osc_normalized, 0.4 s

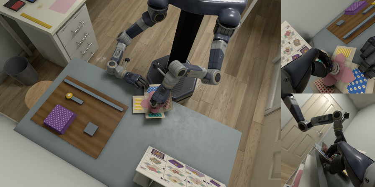R 520 -133 28, 16 75 -64, 14 63 77, 28, tips 15 26 124, 24 69 125, 6 69 125, -10 40 66, -22 39 60. L 605 -43 74, 0 -9 -100, -96 26 -3, 3, tips 15 -38 124, 24 -58 125, 6 -55 124, -10 -43 56, -22 -41 51. Base. Camera 1025 12 1020, -41 -14 -90, -34 94 1

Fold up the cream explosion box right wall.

[0.014, 0.082, 0.002, 0.000, 0.000, 0.000, 0.41, 0.000, 0.000, 0.000, 0.000, 0.000, 0.000, 0.000, 0.000, 0.000, 0.000, 0.000, 0.000, 0.000, 0.000, 0.000, 0.006, 0.007, -0.067, -0.021, 0.030, 0.001, 1.00, 0.000, 0.000, 0.000, 0.000, 0.000, 0.000, 0.000, 0.000, 0.000, 0.000, 0.000, 0.000, 0.000, 0.000, 0.000, 0.000, 0.000, 0.000]
